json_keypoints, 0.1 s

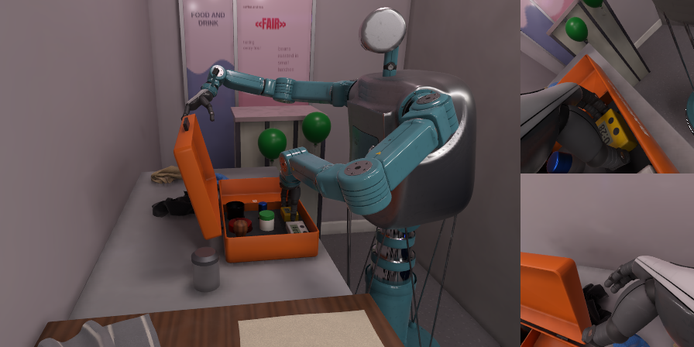R 638 -314 1078, -17 71 -68, 97 0 -25, 71, tips 15 4 124, 21 90 125, 4 90 125. L 374 29 852, 0 0 -100, 0 100 0, 57, tips 15 -10 125, 21 -82 126, 4 -82 125. Base. Camera 626 1099 1340, -14 -94 -31, -99 15 0
{"right": {"points": [658.5, -399.5, 1160.5, 593.9, -314.2, 1089.7, 681.8, -314.6, 1067.2], "thumb": [15.2, 4.1, 124.1], "index": [20.6, 89.9, 125.1], "middle": [3.9, 89.8, 124.7]}, "left": {"points": [374.0, 28.4, 971.6, 374.1, 67.0, 851.6, 373.8, -9.9, 851.5], "thumb": [15.1, -10.4, 124.6], "index": [20.9, -82.3, 125.8], "middle": [3.9, -82.2, 125.4]}, "base": [0.0, 0.0, 0.000]}

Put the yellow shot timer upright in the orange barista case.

{"right": {"points": [658.5, -399.5, 1160.5, 594.0, -314.2, 1089.7, 681.7, -314.6, 1067.2], "thumb": [15.4, 4.9, 124.0], "index": [20.7, 90.3, 125.1], "middle": [3.9, 90.4, 124.8]}, "left": {"points": [373.9, 28.4, 971.5, 374.0, 59.5, 851.6, 373.7, -2.4, 851.5], "thumb": [14.6, -22.7, 123.1], "index": [20.8, -75.6, 125.0], "middle": [4.1, -76.2, 124.3]}, "base": [0.0, -0.1, 0.000]}
